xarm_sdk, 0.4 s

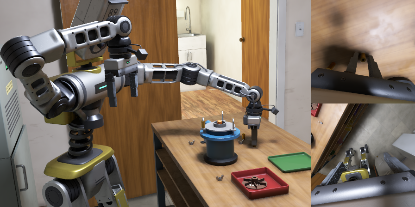R 296 -171 1224, 0 0 -100, 0 -100 0, 110. L 532 465 886, 0 0 -100, 16 -99 0, 27. Base. Camera 910 -1142 1497, -45 86 -25, 89 45 -6
right.set_servo_cartesian([295.9, -170.7, 1223.7, -180.0, 0.0, 0.0])
right.set_gripper_position(850)
left.set_servo_cartesian([532.4, 465.1, 886.0, -179.9, 0.1, 9.0])
left.set_gripper_position(210)
base.move(0.0, 0.0, 0.0)

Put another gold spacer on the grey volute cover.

right.set_servo_cartesian([295.7, -170.8, 1223.8, -180.0, 0.0, 0.0])
left.set_servo_cartesian([532.4, 464.9, 887.3, -179.9, 0.1, 9.0])
left.set_gripper_position(0)
